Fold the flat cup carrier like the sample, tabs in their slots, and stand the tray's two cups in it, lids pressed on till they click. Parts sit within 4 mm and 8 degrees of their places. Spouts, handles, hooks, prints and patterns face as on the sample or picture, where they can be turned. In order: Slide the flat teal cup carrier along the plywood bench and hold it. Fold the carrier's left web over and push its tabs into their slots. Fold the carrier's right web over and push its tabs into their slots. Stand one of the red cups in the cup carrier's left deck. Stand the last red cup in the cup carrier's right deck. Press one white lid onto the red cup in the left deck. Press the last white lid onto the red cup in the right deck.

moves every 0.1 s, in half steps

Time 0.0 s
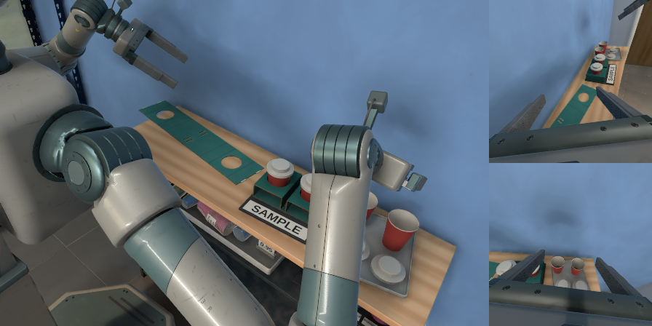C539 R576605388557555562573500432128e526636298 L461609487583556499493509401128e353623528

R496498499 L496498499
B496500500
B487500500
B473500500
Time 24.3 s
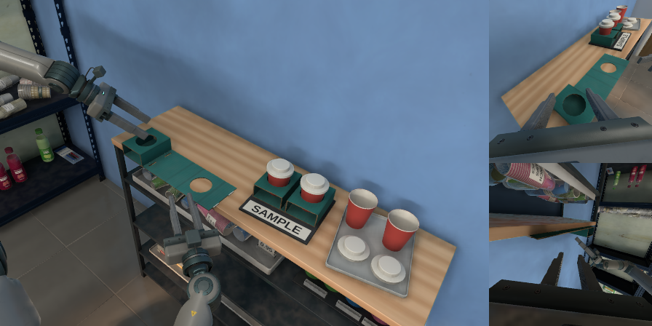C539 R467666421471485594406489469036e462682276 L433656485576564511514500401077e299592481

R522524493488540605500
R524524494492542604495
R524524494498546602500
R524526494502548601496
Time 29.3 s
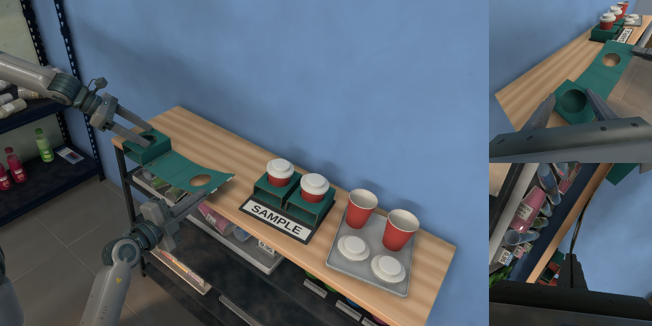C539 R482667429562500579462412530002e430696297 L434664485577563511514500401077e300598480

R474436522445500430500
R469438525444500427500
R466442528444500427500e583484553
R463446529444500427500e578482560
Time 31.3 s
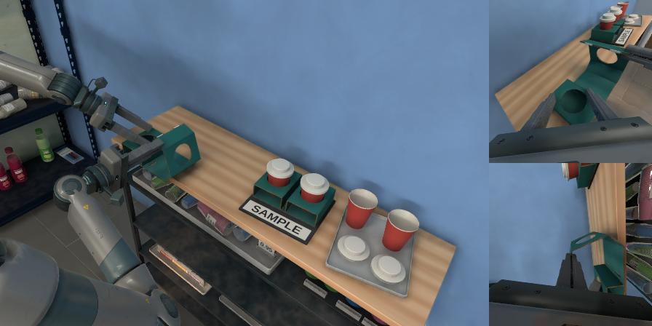C539 R449647454562500579481597515002e462681346 L434664485577563511514500401077e300598480

R463528531445498430500e511472549
R465532530445498430500e511472545
R469534527443498429500e511472543
R472536524443498429500e510474540
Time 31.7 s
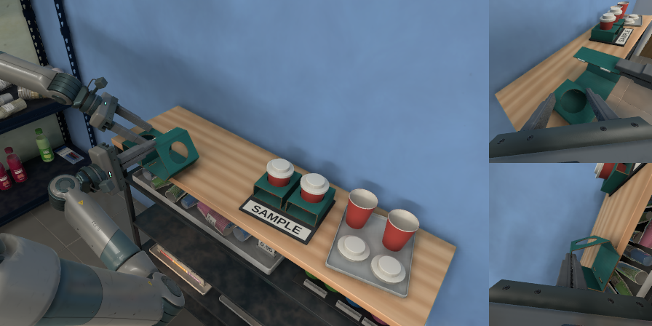C539 R443652459562500579519597486002e463678353 L434664485577563511514500401077e300598480

R475540520443500429500e512474537
R478542519445500430500e510474536
R481542516445500430500e511474534
R484542515445500430500e511474532
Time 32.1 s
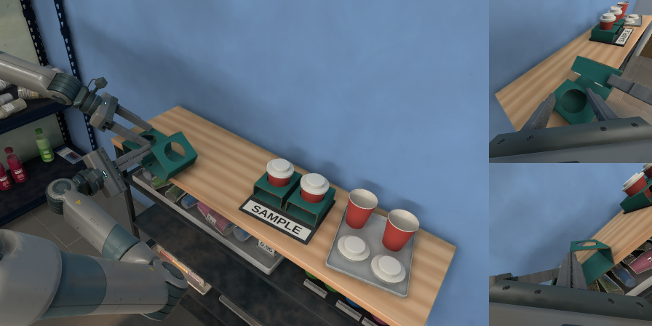C539 R439658462562500579552575460002e465674359 L434664485577563511514500401077e300598480

R487542512445500430500e512474530
R490544509445500432500e513476528
R493544506446500433500e513476527
R497542503448500435500
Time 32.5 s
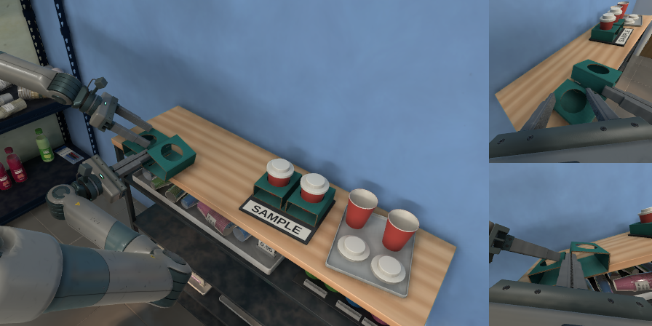C539 R437665464562500579573537443002e466670363 L434664485577563511514500401077e300598480

R499532502458500448500
R500526500468500460500
R500522500
R499522502490500488500
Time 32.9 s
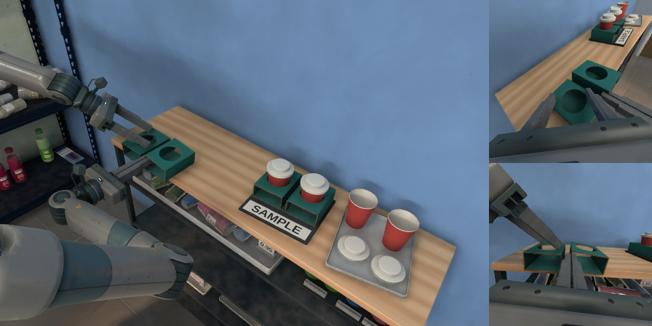C539 R437670464562500579579506439002e467668366 L434664485577563511514500401077e300598480

R499518502
R497514503
R496508505
R493508506
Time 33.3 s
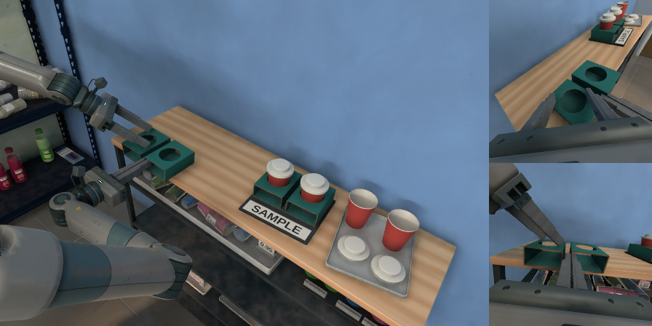C539 R437672464562500579579503438002e467668366 L434664485577563511514501401077e300598480

R493508508
R490508509
hold
hold
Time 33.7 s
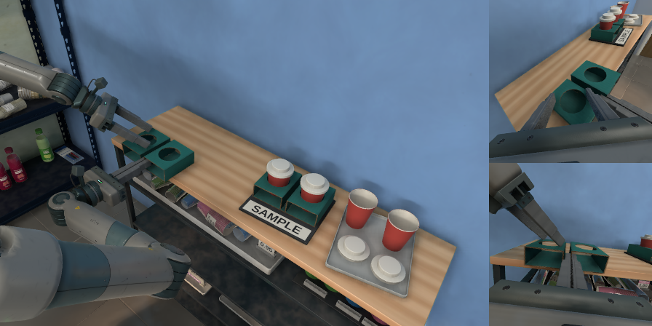C539 R436672464562499578578502438002e466668367 L434664484577563511514501401077e300598480

R497510503
R502512501
R505508498501498503500
hold
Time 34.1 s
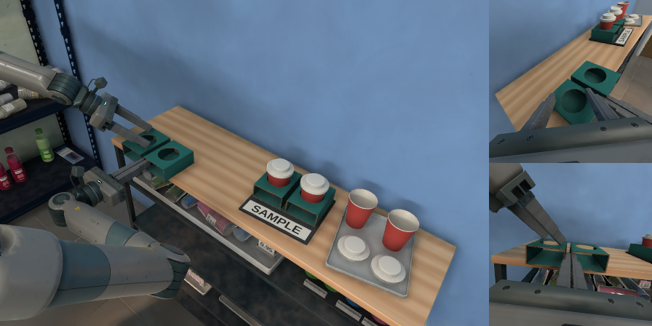C539 R436672465562499579579503438002e466669366 L433664485577563511514501401077e300598480

hold
hold
hold
R507506503 L503512503
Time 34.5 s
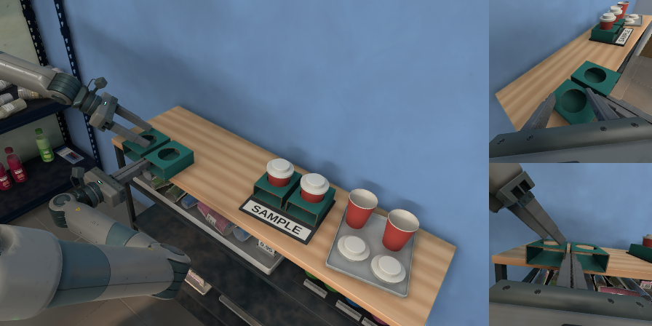C539 R436672465561498579579503439002e466669366 L433664485577563511514501401077e300598480

R514504509 L509510510
R524504522 L517510522
R533504536 L527510531
R537504542 L533510538
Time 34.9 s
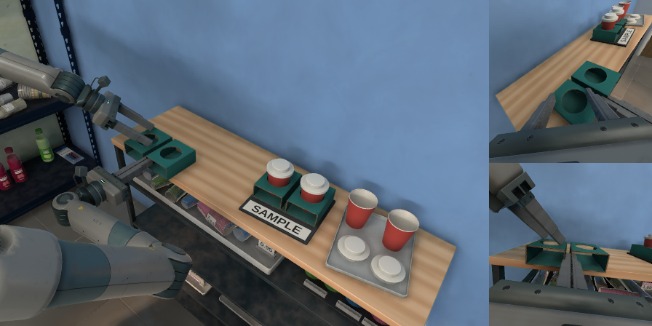C539 R438672467561498579579503439002e467668366 L435664487577563511514500401077e303597481

R537504542 L533510538
R530504535 L525510531
R523504524497500503510 L516510521
R514504514497500503506
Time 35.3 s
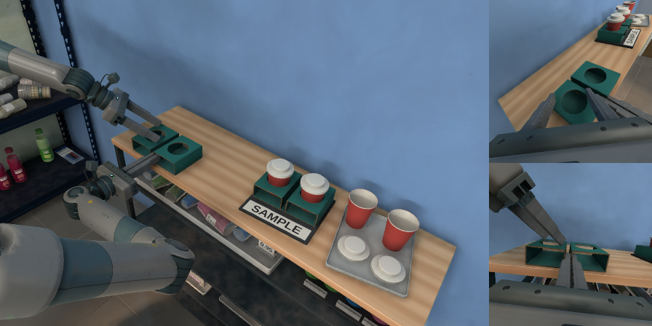C539 R442673472561498579579503439013e468666368 L440664493577563511513500401077e308594482

R506502507497500503497
R501500498499500502500e503494503
R495500490 L500508500
R484498475 L499502497
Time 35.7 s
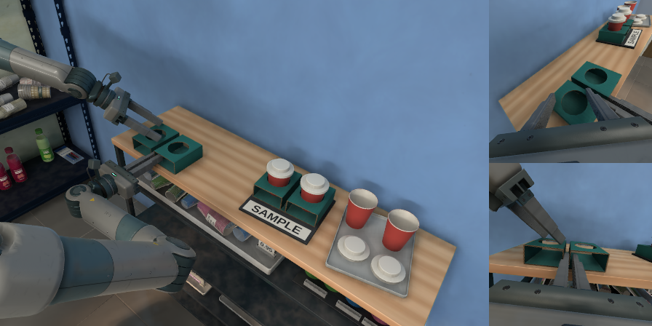C539 R443673473561500579579503439009e468665368 L440664494577563511514500401077e308594482

R475498458 L497492497
R474490445497498503500 L493474495
R481478437492496505509 L488454498499498502497
R503458435481492510500 L471438502500494500500
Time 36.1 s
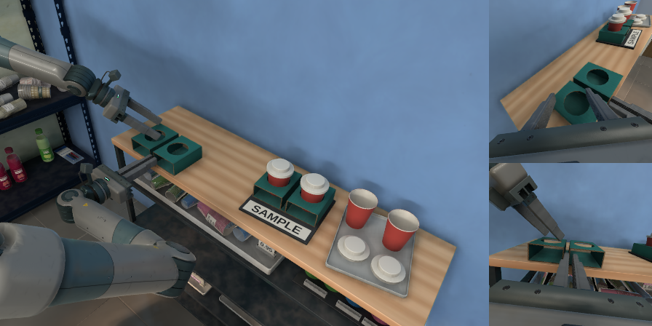C539 R439672467560502580580503439014e469667366 L440662494576564511514500401074e308592482

R524440436473486515513e578464470 L447438503501490498497
R553426439466484517500 L415446508501486496500
R572418440465484519503 L390458514501482496496
R596422440468490518500 L371468517502480494500
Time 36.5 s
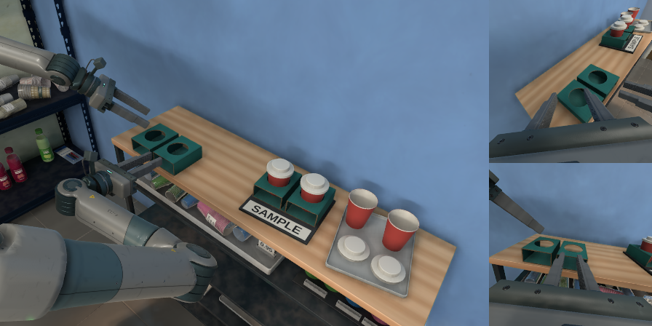C539 R445663457553520582584501445030e482660360 L429653495576563516520500402067e295589480

R616430442475496516500 L363474518502478494496
R637442445482504514500 L365478517500478494500
R650452448488508510511 L375480514500480494497
R658458449490512509500 L397484512501484496500
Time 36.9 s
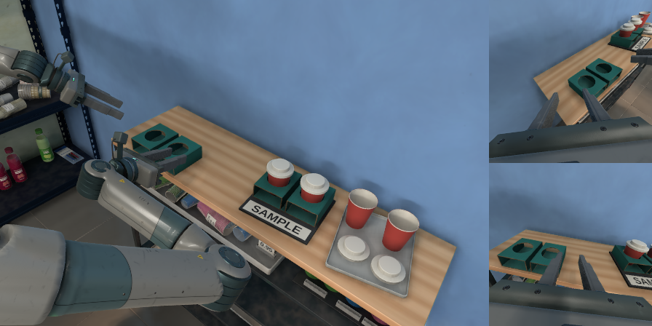C539 R465653449551534579584501446041e499649350 L408649498576560525532500405060e274590473

R660460450491514507519 L422488509501488496500
R663460449491516507500 L449490504501492498500
R663460449491516507516 L471494502
R663460449491516507500
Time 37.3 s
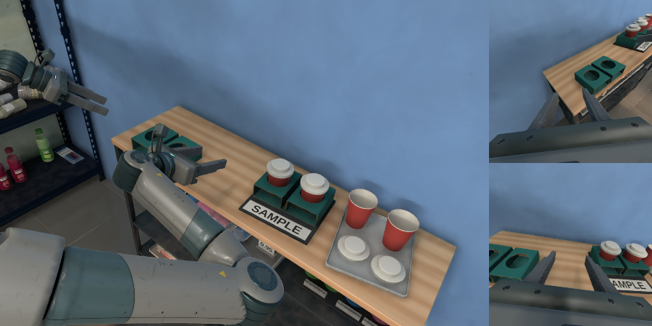C539 R490647442555540573580501440076e512638334 L398648500575559530537500407060e265591468

R663460449493516508505
R663462449493516508500
R663460449493516508500
R661460448491516507500
